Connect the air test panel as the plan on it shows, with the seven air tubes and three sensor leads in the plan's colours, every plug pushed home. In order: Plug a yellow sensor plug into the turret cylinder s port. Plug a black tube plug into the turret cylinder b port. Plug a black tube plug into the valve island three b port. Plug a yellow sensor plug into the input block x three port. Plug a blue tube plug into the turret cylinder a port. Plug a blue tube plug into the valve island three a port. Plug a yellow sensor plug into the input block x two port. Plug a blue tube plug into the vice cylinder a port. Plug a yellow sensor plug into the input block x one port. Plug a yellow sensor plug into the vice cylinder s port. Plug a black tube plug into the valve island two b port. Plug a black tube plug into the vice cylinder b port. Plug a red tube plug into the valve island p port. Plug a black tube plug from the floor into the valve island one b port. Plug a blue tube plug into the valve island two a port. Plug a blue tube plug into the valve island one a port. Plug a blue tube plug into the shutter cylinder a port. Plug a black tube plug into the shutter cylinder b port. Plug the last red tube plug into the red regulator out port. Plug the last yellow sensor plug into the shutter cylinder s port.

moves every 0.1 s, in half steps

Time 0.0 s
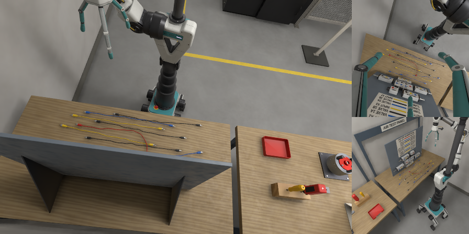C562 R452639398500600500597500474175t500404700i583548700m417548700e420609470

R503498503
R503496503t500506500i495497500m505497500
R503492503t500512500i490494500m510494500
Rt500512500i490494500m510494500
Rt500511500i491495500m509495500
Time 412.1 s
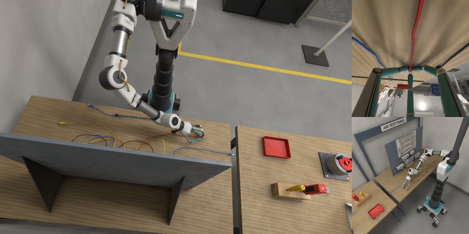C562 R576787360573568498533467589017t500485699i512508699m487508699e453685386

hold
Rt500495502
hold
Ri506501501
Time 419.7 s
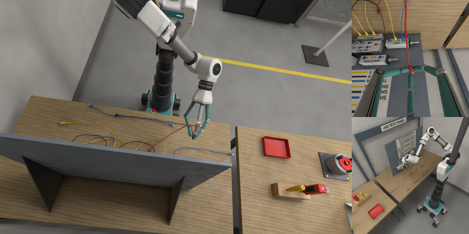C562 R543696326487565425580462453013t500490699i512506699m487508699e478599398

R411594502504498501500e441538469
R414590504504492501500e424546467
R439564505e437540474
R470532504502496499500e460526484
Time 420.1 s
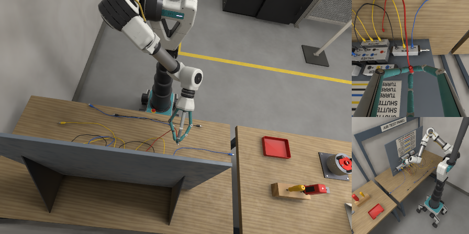C562 R527714327488567426580463454013t500490699i512506699m487508699e467606393

hold
hold
hold
hold
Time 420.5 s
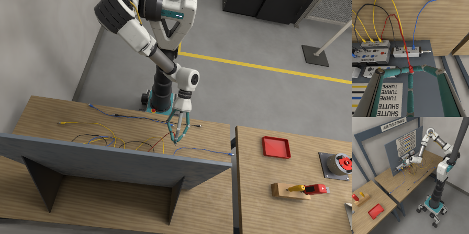C562 R526715327489567427581463454013t500490699i512506699m487508699e465607392

hold
hold
R468528503500490500500e434546479
R434560502500480500500e366594467
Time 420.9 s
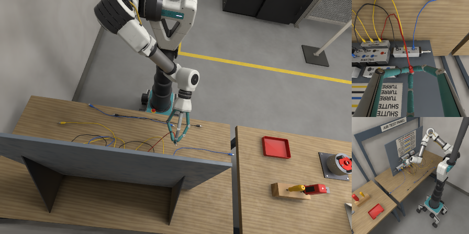C562 R526715327489567427581463454013t500490699i512506699m487508699e463609391

R404586505502470499500e313636472
R395590505502466499500e299652495
R397588504500466500500e304656520
R404582498500472500500e325652542
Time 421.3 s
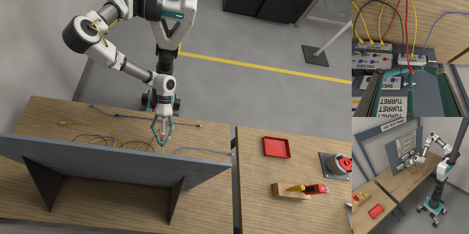C562 R509731327503568427588464470013t500490699i512506699m487508699e431633389

R415578487e362638548
R426570473498498501500e403626546
R437560462498510501500e440612536
R448550457500520500500e467600524
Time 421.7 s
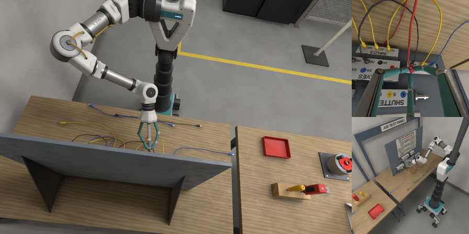C562 R495744323507568427589464474013t500490699i512506699m487508699e412655396

R456538454500526500500e493572510
R465534458500526500500
R476522467498522501500
R485514477498516501500
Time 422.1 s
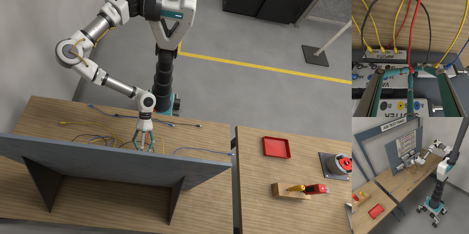C562 R488751315496568427585464461013t500490699i512506699m487508699e412665396

R492506488
R496502495
R500498500500502500500
R502498501
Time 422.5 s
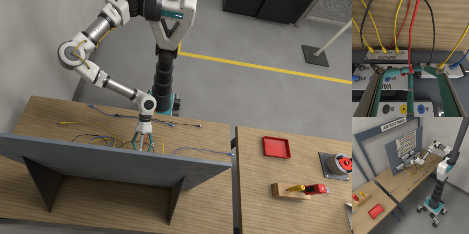C562 R486752313493568427583464458013t500490699i512506699m487508699e413666396

hold
hold
hold
hold
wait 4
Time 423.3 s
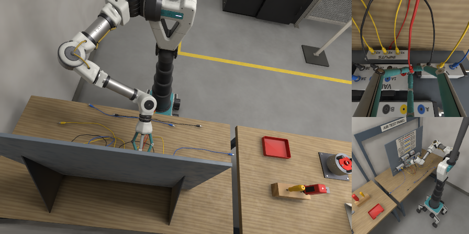C562 R486752313493568427583464458012t500490699i512506699m487508699e413666396

hold
hold
hold
hold
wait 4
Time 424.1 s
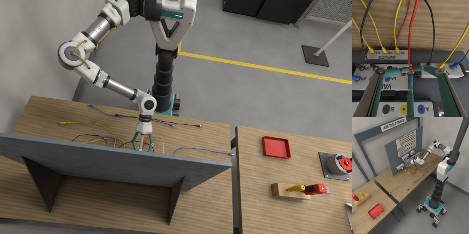C562 R486752313493568427583464458012t500491699i512506699m487508699e414666396

hold
hold
hold
hold
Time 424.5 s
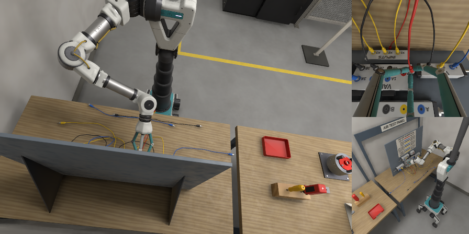C562 R486752313493568427583464458012t500491699i512506699m487508699e414666396

hold
hold
hold
hold
